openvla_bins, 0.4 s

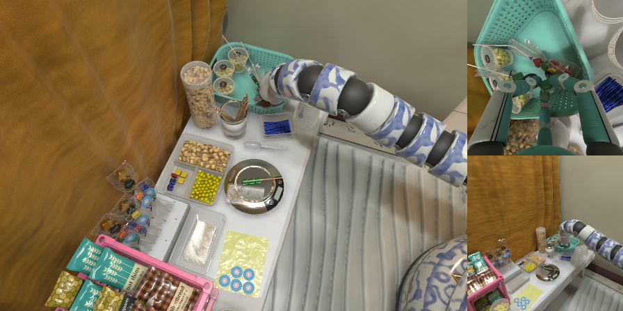R 100 -192 1027, -13 -6 99, 9 99 7, 16, tips 0 -15 146, 15 8 146, -15 8 147. Camera 1185, -3 -45 -89

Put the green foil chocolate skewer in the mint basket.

128 128 128 128 128 128 41 129 121 130 135 130 129 118 134 132
